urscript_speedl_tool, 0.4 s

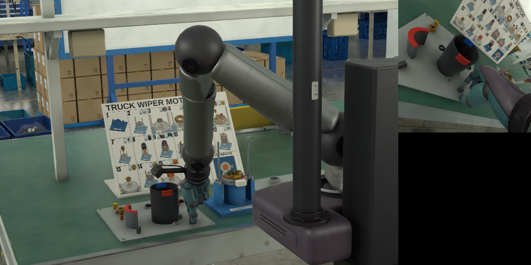R -38 639 1655, 7 100 3, -18 -2 98, 9, tips 15 29 124, 15 64 126, 6 44 74, -10 40 66, -21 39 60. Base. Camera 662, -1 24 97, 100 3 0

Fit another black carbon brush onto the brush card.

speedl(in_tool([0.001, 0.002, 0.002, 0.00, 0.01, 0.02]), a=5)
rq_move(246)
set_thumb([0.000, 0.013, 0.000])
set_index([0.003, -0.017, 0.000])
set_middle([0.000, 0.000, 0.000])
set_ring([0.000, 0.000, 0.000])
set_little([0.000, 0.000, 0.000])
set_base([0.000, 0.000, 0.000])
